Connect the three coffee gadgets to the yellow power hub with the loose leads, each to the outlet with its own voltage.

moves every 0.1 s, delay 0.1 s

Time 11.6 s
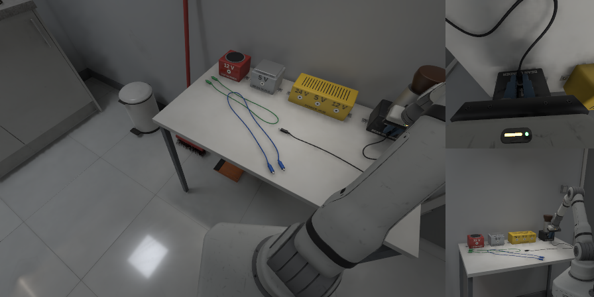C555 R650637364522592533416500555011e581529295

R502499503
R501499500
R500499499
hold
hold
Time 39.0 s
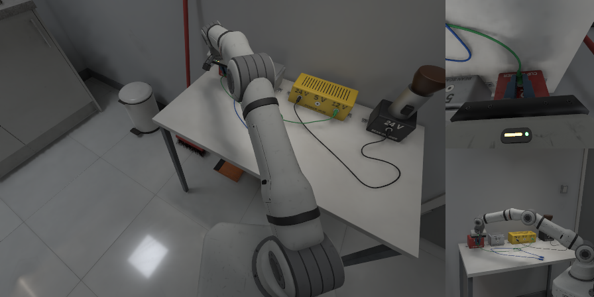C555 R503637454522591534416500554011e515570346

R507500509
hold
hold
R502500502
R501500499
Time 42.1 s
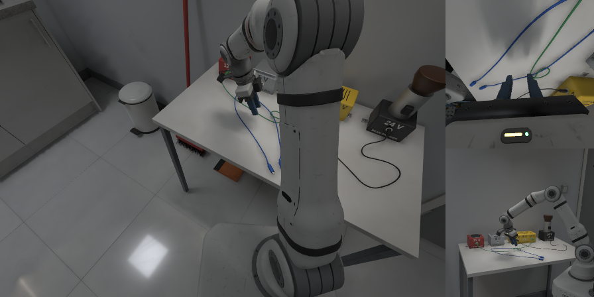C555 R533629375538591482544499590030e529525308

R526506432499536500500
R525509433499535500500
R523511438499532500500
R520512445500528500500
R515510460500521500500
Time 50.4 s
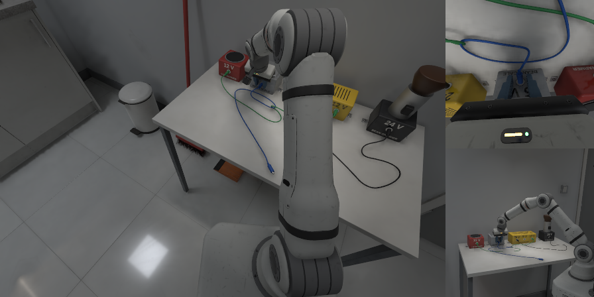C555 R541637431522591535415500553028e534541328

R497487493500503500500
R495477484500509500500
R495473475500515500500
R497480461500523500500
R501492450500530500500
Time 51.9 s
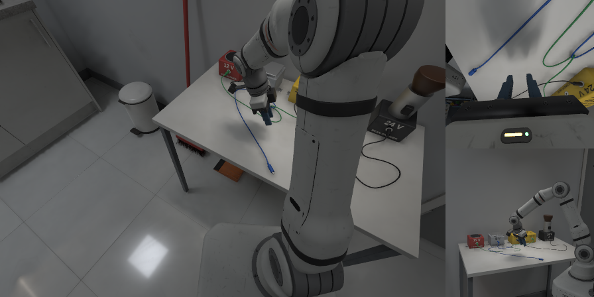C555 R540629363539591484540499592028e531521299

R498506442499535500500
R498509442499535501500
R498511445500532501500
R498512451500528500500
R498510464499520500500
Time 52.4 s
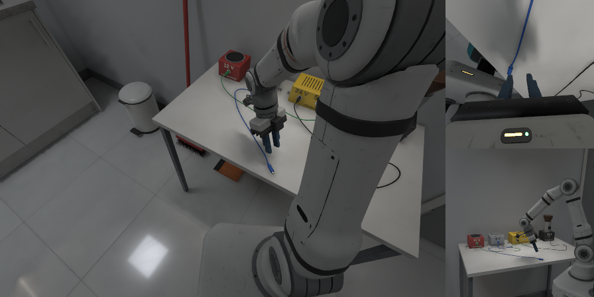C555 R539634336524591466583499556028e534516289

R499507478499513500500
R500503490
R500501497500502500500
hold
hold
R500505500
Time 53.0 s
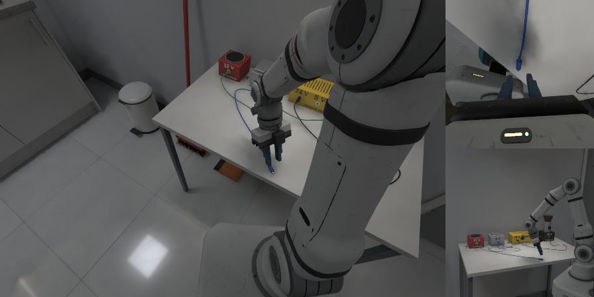C555 R539636330520591463589499546028e535516288

R499511500
R499518500500501500500
R500522499500501500493
R500520499
R500515500
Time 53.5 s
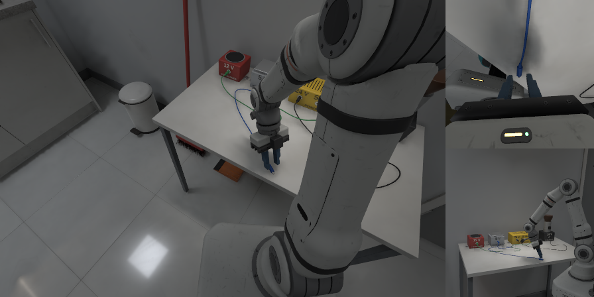C555 R539644330520590462589499545028e534518294

hold
hold
R500500500
R500500500500500501479
hold
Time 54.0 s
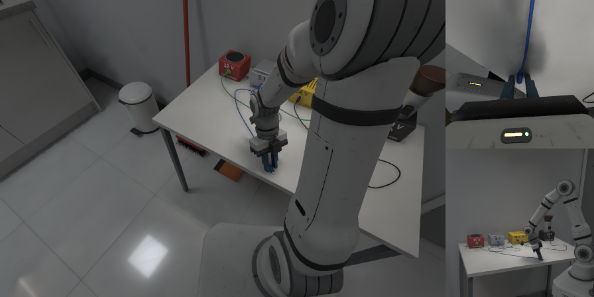C555 R539646330520591462589499545017e534519296

R500500500500500500500
hold
hold
hold
R502492501500498500500
R504483504500496500500
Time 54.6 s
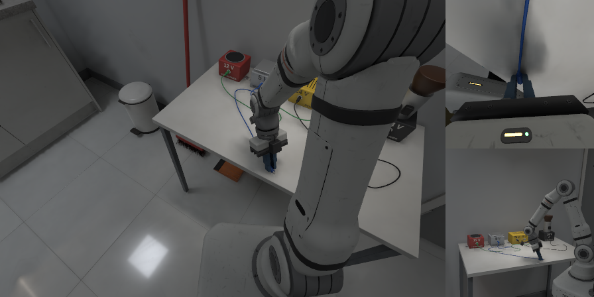C555 R539646330519591462589500545011e534519295

R511472511500491500500
R517466519500485500500
R523472525500476500500
R526483528500468500500
R529493532500464499500
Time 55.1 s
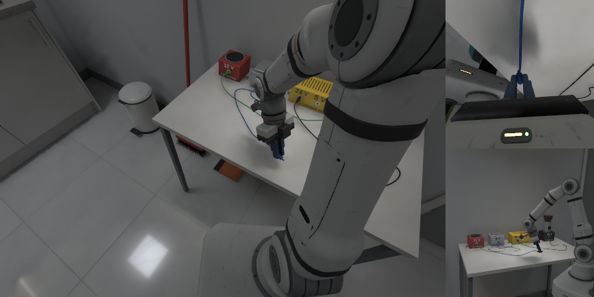C555 R547633338528591469574500568011e536516289

R530497534500463499500
R531499535500462499500
R530499536500462500500
R529499536500462500500
R529499536500463500500
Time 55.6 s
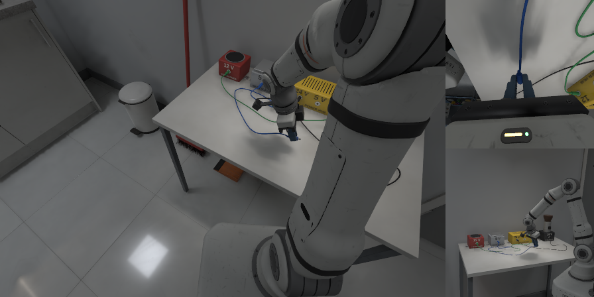C555 R562631355541591492517501599011e539517290

R529500536501463500500
R528500536501463500500
R527500535501462500500
R527500535500462500500
R526501534501464500500
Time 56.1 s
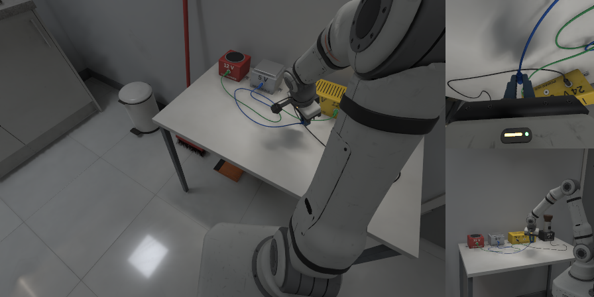C555 R576631374537591519453500588011e545518293

R524503533501466500500
R521508531501473500500
R519512529500480500500
R515514523500488500500
R510511516501492500500
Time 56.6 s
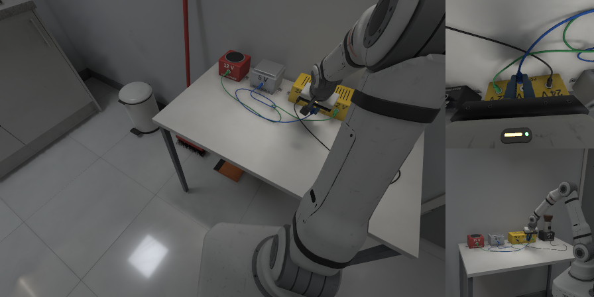C555 R588635389524591534418500557011e553523302

R505507508
hold
hold
hold
hold
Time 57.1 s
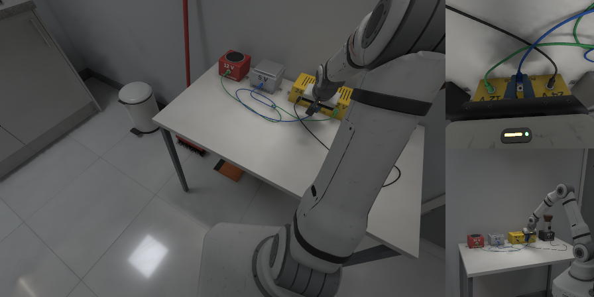C555 R590638393522590536415500553011e554524304

R502499502
R504499505500499499500
R507500508
R507500509
R506499509
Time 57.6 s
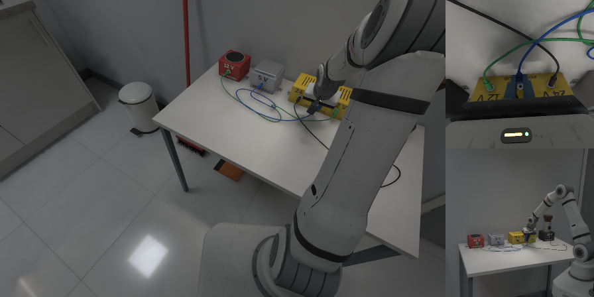C555 R592637395523590536415500552011e555525306

R505499507
R504500507
R505500507500500500500
R506500509
R506500510
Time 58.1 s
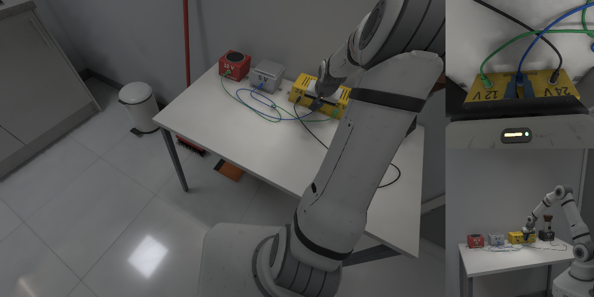C555 R593637398522591535415500552011e557527308

R506500509
hold
hold
R502500502
R500500499
hold
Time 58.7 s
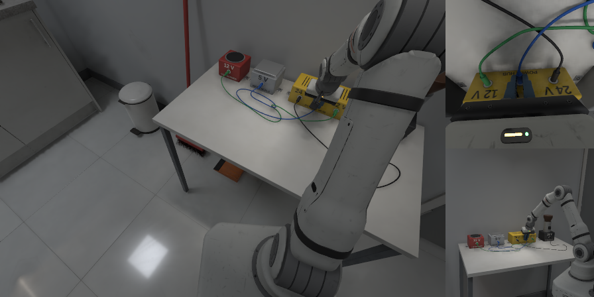C555 R594637399522591535415500552011e557527308

hold
R499500499500500500516
hold
hold
R500499500
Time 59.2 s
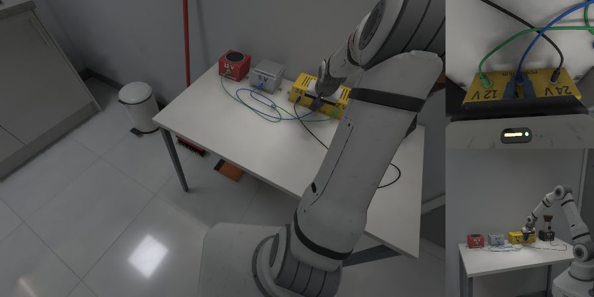C555 R593638398523590536415500552023e556527308

hold
hold
R500499499
R499494498
R497488495
R494477490
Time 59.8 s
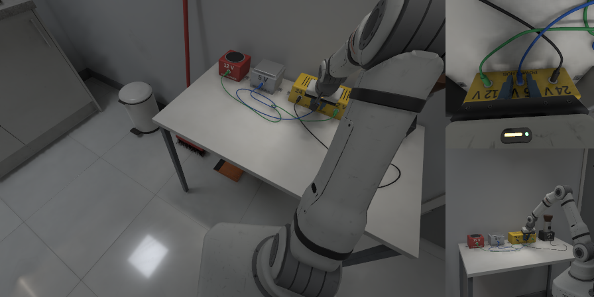C555 R593636398523590536415500552027e556525306

R490468484500500500540
R485460475500500500540
R481458469500500500540
R480462469500500500537
R483469473
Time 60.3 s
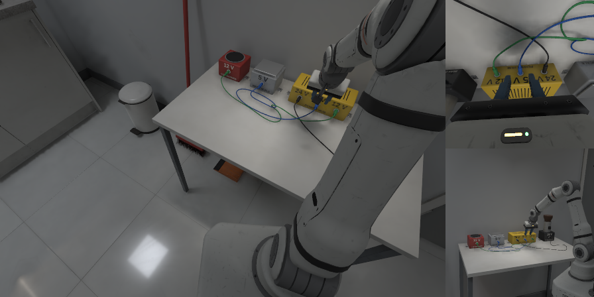C555 R586618387523590537415500552046e548516287

R488479481499500501500
R493486488
R496494495
hold
R500500500
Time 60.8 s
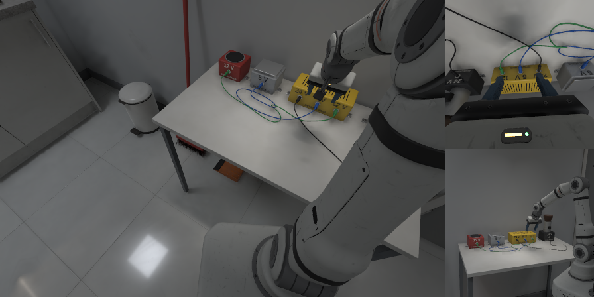C555 R582610379522591536415500552070e545514279

hold
hold
hold
hold
hold
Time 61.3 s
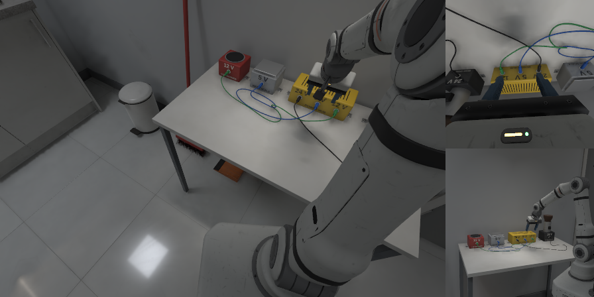C555 R582610379522591536415500552070e545514279

hold
hold
hold
hold
hold
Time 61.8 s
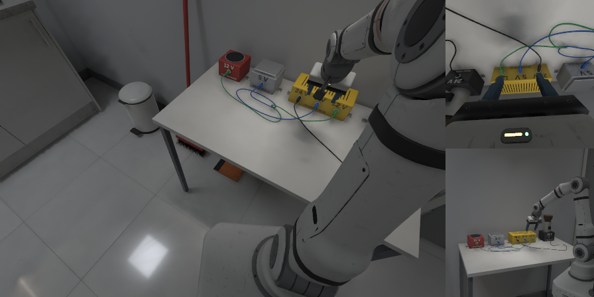C555 R582610379522591536415500552070e545514279

done
